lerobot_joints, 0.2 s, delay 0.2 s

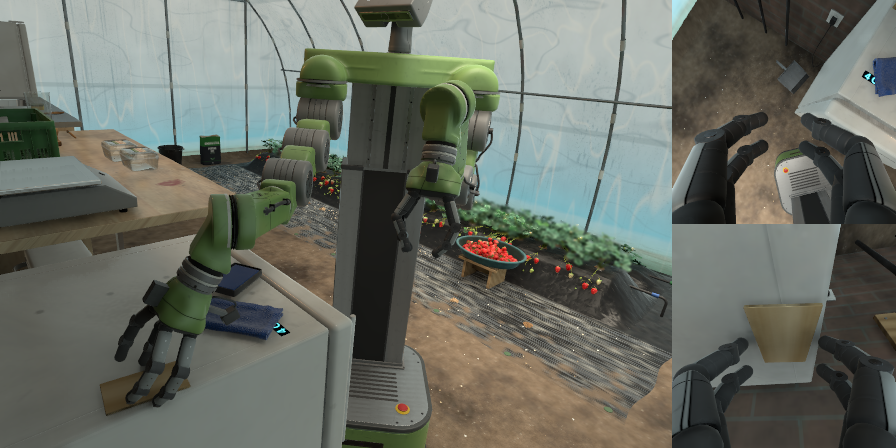R joints 5 70 -5 36 3 -93 -15, 797 -360 24, 34 -44 -83, 79 61 0, 78, tips 18 -47 147, 18 46 146, -18 47 147, -18 -46 147. L joints -18 6 91 39 111 156 -155, 564 46 158, 33 -9 -94, -26 -97 0, 36, tips 18 26 147, 18 -26 146, -18 -26 147, -18 26 147. Torso joints 576. Camera 1271 -71 453, -93 -5 -35, -8 100 6
{"right_j1.pos": 4.7, "right_j2.pos": 69.5, "right_j3.pos": -4.6, "right_j4.pos": 35.7, "right_j5.pos": 3.0, "right_j6.pos": -92.5, "right_j7.pos": -14.6, "right_grip.pos": 62, "right_thumb_x.pos": 18.1, "right_thumb_y.pos": -47.3, "right_thumb_z.pos": 146.7, "right_index_x.pos": 18.4, "right_index_y.pos": 46.5, "right_index_z.pos": 146.2, "right_middle_x.pos": -18.4, "right_middle_y.pos": 46.8, "right_middle_z.pos": 146.6, "right_ring_x.pos": -18.4, "right_ring_y.pos": -46.4, "right_ring_z.pos": 146.5, "left_j1.pos": -18.0, "left_j2.pos": 6.0, "left_j3.pos": 91.1, "left_j4.pos": 38.8, "left_j5.pos": 111.4, "left_j6.pos": 156.2, "left_j7.pos": -154.8, "left_grip.pos": 28, "left_thumb_x.pos": 18.4, "left_thumb_y.pos": 26.0, "left_thumb_z.pos": 146.6, "left_index_x.pos": 18.4, "left_index_y.pos": -25.8, "left_index_z.pos": 146.3, "left_middle_x.pos": -18.4, "left_middle_y.pos": -26.2, "left_middle_z.pos": 146.7, "left_ring_x.pos": -18.4, "left_ring_y.pos": 26.5, "left_ring_z.pos": 146.9, "t1.pos": 576.2}

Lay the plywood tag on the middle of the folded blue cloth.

{"right_j1.pos": 4.8, "right_j2.pos": 70.7, "right_j3.pos": -6.2, "right_j4.pos": 33.1, "right_j5.pos": 1.6, "right_j6.pos": -89.2, "right_j7.pos": -14.8, "right_grip.pos": 61, "right_thumb_x.pos": 18.4, "right_thumb_y.pos": -47.2, "right_thumb_z.pos": 146.9, "right_index_x.pos": 18.4, "right_index_y.pos": 46.8, "right_index_z.pos": 146.2, "right_middle_x.pos": -18.4, "right_middle_y.pos": 46.6, "right_middle_z.pos": 146.5, "right_ring_x.pos": -18.4, "right_ring_y.pos": -46.8, "right_ring_z.pos": 146.5, "left_j1.pos": -18.0, "left_j2.pos": 6.7, "left_j3.pos": 90.4, "left_j4.pos": 38.6, "left_j5.pos": 111.6, "left_j6.pos": 156.0, "left_j7.pos": -154.6, "left_grip.pos": 28, "left_thumb_x.pos": 18.4, "left_thumb_y.pos": 26.4, "left_thumb_z.pos": 146.6, "left_index_x.pos": 18.4, "left_index_y.pos": -25.9, "left_index_z.pos": 146.2, "left_middle_x.pos": -18.4, "left_middle_y.pos": -26.9, "left_middle_z.pos": 146.7, "left_ring_x.pos": -18.4, "left_ring_y.pos": 26.1, "left_ring_z.pos": 146.8, "t1.pos": 575.7}
